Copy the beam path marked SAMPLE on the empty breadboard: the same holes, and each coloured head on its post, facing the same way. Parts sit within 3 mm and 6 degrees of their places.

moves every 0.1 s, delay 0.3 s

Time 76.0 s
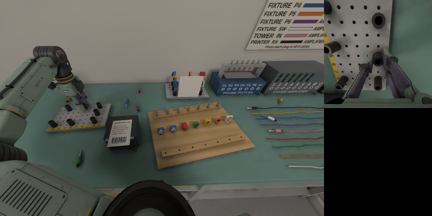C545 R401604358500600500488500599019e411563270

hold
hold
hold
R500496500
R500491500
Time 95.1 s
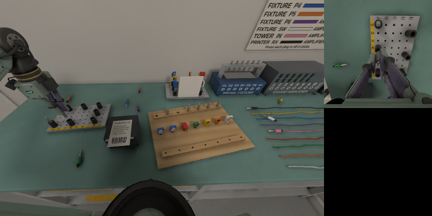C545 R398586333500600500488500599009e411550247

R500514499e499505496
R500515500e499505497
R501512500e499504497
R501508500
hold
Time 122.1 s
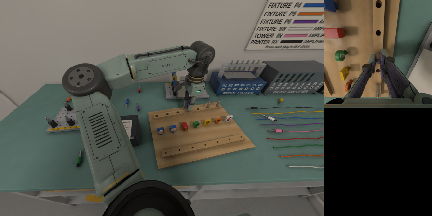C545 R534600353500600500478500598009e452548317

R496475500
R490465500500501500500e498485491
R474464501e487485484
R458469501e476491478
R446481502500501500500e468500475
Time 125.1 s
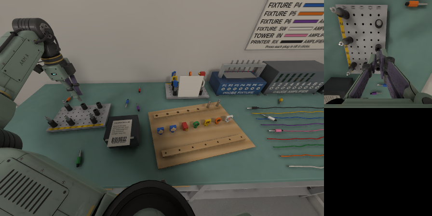C545 R401585358501600500488500599009e415552273

R501507500
R501513500
R500515500
R500513500
R500513500
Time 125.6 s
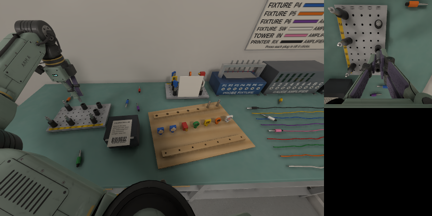C545 R401587358500600500488500599009e415552273

R500514500
R500514500
R500512500e498504497
R500507500e499501498
R501503500e499501499
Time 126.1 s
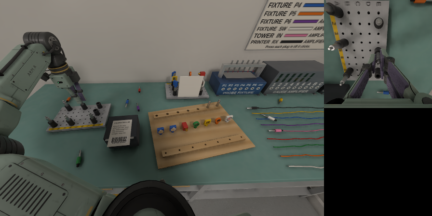C545 R401594358500600500488500599009e413557272

Re500500499
hold
hold
R500501500500500500519
hold
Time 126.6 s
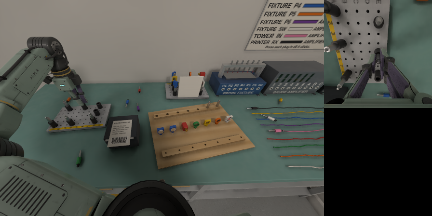C545 R401596358500600500488500599009e413558271

hold
hold
hold
hold
hold
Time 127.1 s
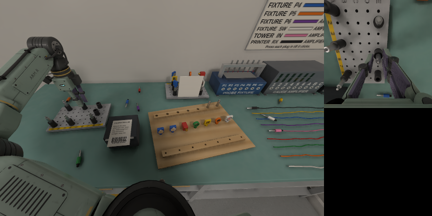C545 R401597358500600500488500599026e413557271

R500495500
R500487500
R504475500
R512469500
R530473500e505484502
R548484500e503489499
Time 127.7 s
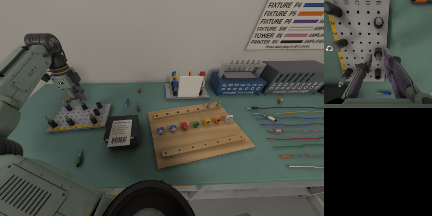C545 R401593358500600500488500599028e413556271

R557494500500499500500e502493500
R559499501e503495503
R559501501499499499500e504496507
R560501500499499499500e505495510
R560501500e506495512
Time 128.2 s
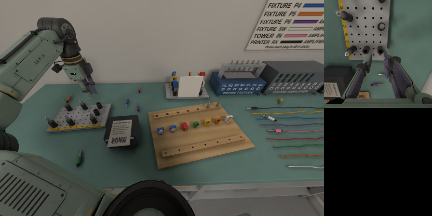C545 R421584358499600501487499599028e415551272

R560501500500499499500e508494515
R561501501e510494517
R561501501500499499500e512493520
R560501500e514492522
R560501500500499499500e516492524
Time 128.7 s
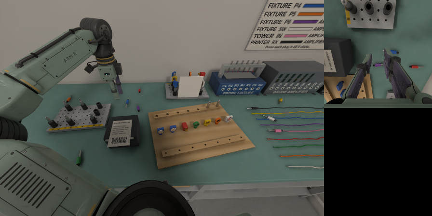C545 R452584358499600500485500599028e418548277

R560501500e519491526
R560501501500499499500e521492527
R558501500e524491527
R559501500500499499500e525500532
R559501500500499500500e527506536
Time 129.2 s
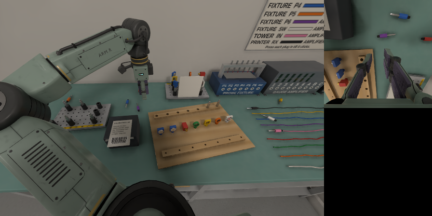C545 R483585358500600500484500599028e426543289

R559501501500499500500e531504535
R559501501500499499500e535496530
R560500500500499499500e538493527
R560500500e540502530
R560501500501499500500e542510532
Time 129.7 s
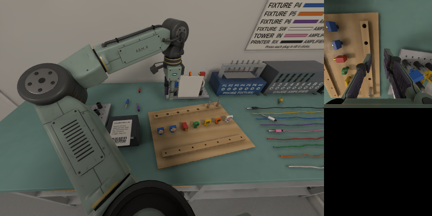C545 R513585359499600500482500598028e440542305

R559503500e544507527
R558504500500499499500e545501521
R551506500500499499500
R544509500
R528511501
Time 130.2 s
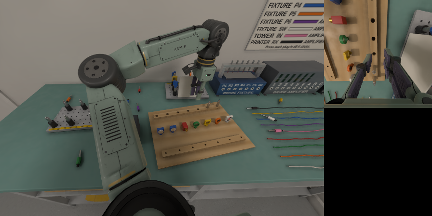C545 R544586359499600500480500598028e462543321

R515511501
R505507500
hold
hold
R499499500500499500500
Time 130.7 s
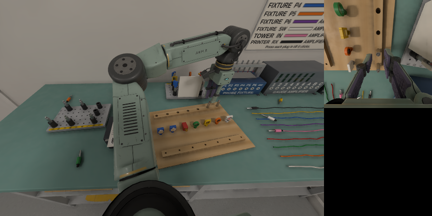C545 R561591359500600500480500598028e477545327

hold
hold
R500504500
R500509501e498501500
R500517501e497504501
R500521501
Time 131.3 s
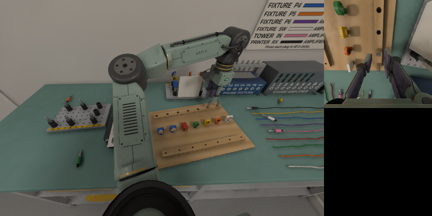C545 R560591359500600500479500598028e477545327

R500519500
R500513500
R500506500
hold
R500500500
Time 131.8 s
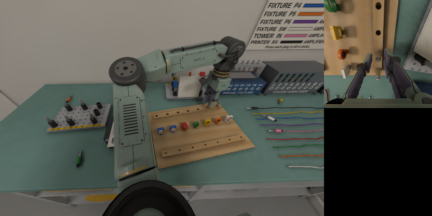C545 R561599359500600500479500598028e476548328

hold
hold
hold
R500500500500500500472
hold
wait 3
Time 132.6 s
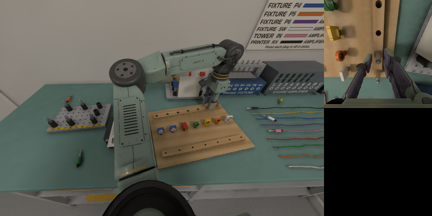C545 R560600359500600500479500598027e476549328

hold
hold
hold
hold
hold
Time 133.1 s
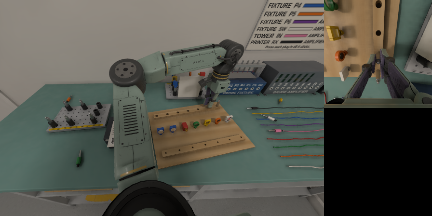C545 R560600359500600500479500598009e476549328

R500497500
R500492500
R498482500
R495470500e498485493
R484465499500501500500
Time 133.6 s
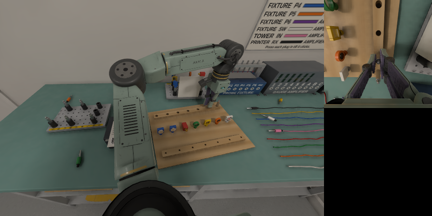C545 R560600359500600500479500598009e476549328

R469465497
R455475496500501500500e464490483
R446484496e456495480
R443493496499501501500e455501479
R442497496499501501500e455505478
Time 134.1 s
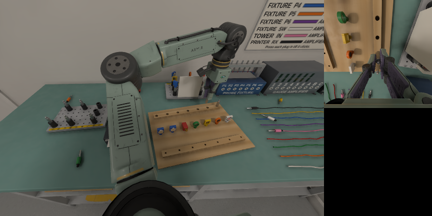C545 R554586358500600500480500598009e472543324

R443500496e456507476
R442500495500501500500e457508474
R443500495e461509473
R443500496499501501500e465509472
R442499496499502501500e467510471
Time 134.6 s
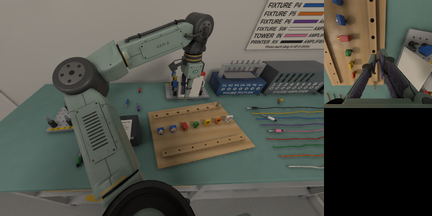C545 R525581356501600500481500598009e449543313

R442499496e469510470
R443499495e472508469
R444500495500501501500e476497463
R443500496e479495462
R443499496e481502467
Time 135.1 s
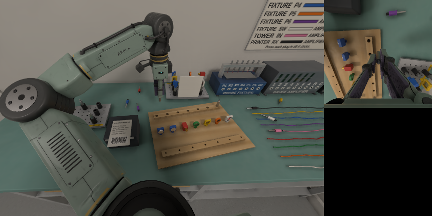C545 R495581354501600500484500599009e430548298

R442499496500501500500e484500467
R443499496e488494466
R443499495500501501500e490497470
R444499495500501501500e490504476
R444500496e492505480
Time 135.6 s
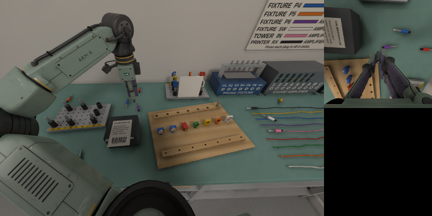C545 R466581351501600500485500599009e419549280

R444501496500501500500e496495478
R447504496500501501500e497495480
R454506496500501501500e497499486
R466509497
R481510499
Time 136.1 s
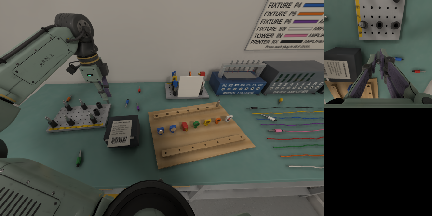C545 R436581349501600500487500599009e414548266

R492508500
R498505500
hold
hold
hold
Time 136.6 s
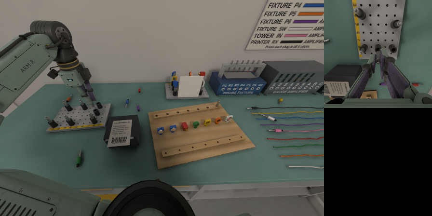C545 R421585348500600500488500599009e413550262

R501506500
R501512500
R500515500
R500512500
R500513500
R500514500e498504497
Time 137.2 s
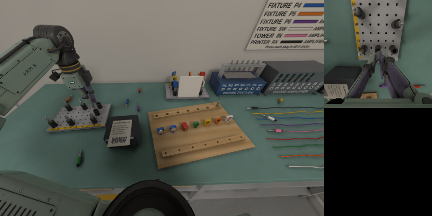C545 R421588348500600500488500599009e412552262

R500514500
R500512500
R500508500
hold
hold
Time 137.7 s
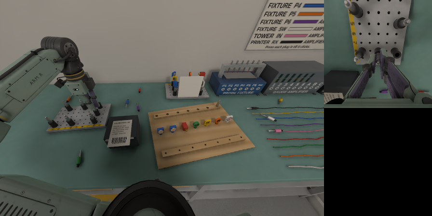C545 R421595348500600500488500599009e411555261

R500501500500500500519
hold
hold
hold
hold
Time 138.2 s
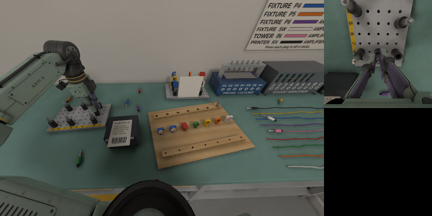C545 R421597348500600500488500599011e410556261

hold
R500497500
R500492500
R502482500
R505472500e505486502
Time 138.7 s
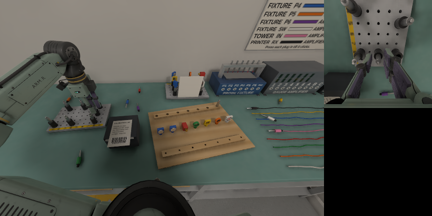C545 R421597348500600500488500599028e410556260

R517470502e507482506
R536478503e508483510
R551488505500499500500e508487514
R557495505e508490516
R558499505e508491519
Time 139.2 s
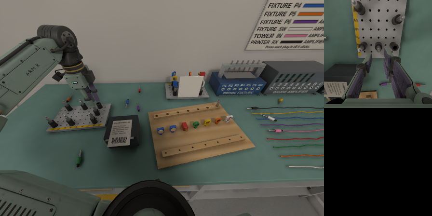C545 R426586348500600500488500599028e412551262

R558501505500499500500e509492521
R557501506e511492524
R558501506500499499500e514491526
R557501505e515490526
R558501505500499499500e518490529
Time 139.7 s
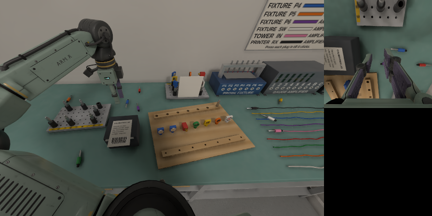C545 R455584351499600500486499599028e417545270

R557501505
R556501506500499499500e519504537
R558501505500499499500e522505539
R558501505e527499536
R557501505500499500500e529501536
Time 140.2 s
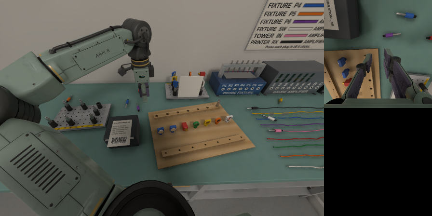C545 R484585354499600500485500599028e425540285

R557500505e532507539
R558501506500499499500e535504536
R557501506e538498530
R558500505501499499500e541494527
R556501505501498500500e542495524
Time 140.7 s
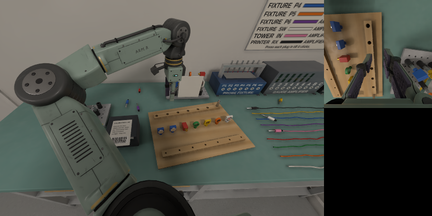C545 R514585356499600500483500599028e439542305

R557501505e545504527
R557501505e547512527
R558502506500499499500e549510523
R555503506e549503516
R552504505e546502512
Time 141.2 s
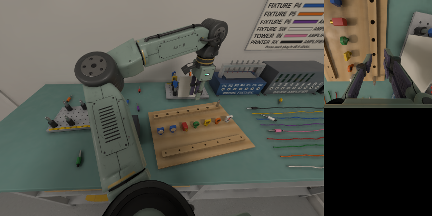C545 R544585359499600500481500598028e461541320

R545508504e540504509
R533511503501499499500e529505506
R518511502
R508508502
R502504501
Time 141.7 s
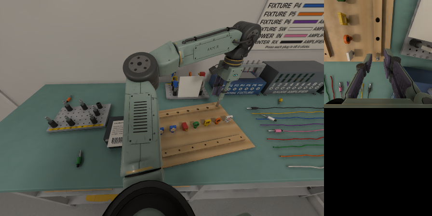C545 R570588361500600499479501598028e487544328

hold
hold
hold
R499504500
R500509500
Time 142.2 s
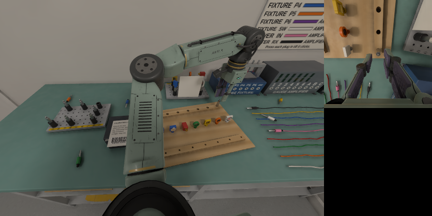C545 R574591362500600500479500598028e491546329

R500517500
R500521501
R500519501
R500513500
R500506500
R499502500
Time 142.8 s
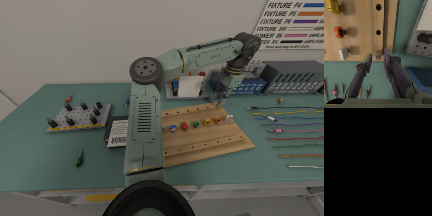C545 R574597362500600500479500598028e490549330

hold
hold
R501500500500500500472
Re501496499
R500500500
